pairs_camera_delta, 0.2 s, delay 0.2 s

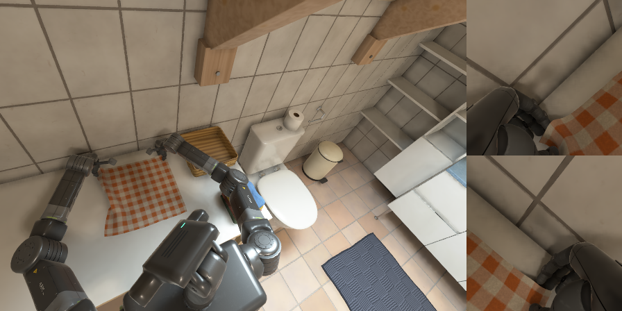R -361 1 1161, -22 63 75, -55 -71 44, 26, tips 15 27 124, 21 67 125, 4 67 125, -13 68 122, -28 70 109. L -612 69 1032, -23 60 76, 33 79 -52, 22, tips 15 -29 124, 21 -65 125, 4 -65 125, -12 -65 122, -28 -67 110. Base. Camera 994, 23 -60 -76

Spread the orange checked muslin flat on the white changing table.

R: position x=+5 y=-11 z=-17 rotation rx=+1.4 ry=-0.3 rz=+0.6 grip=+5 thumb thumb_x=+0 thumb_y=-3 thumb_z=+0 index index_x=+0 index_y=+3 index_z=+0 middle middle_x=+0 middle_y=+2 middle_z=+0 ring ring_x=+0 ring_y=+3 ring_z=+0 little little_x=+0 little_y=+4 little_z=+0 | L: position x=+6 y=-11 z=-17 grip=+9 thumb thumb_x=+0 thumb_y=+4 thumb_z=+0 index index_x=+0 index_y=-4 index_z=+0 middle middle_x=+0 middle_y=-3 middle_z=+0 ring ring_x=+0 ring_y=-3 ring_z=+0 little little_x=+1 little_y=-3 little_z=+0
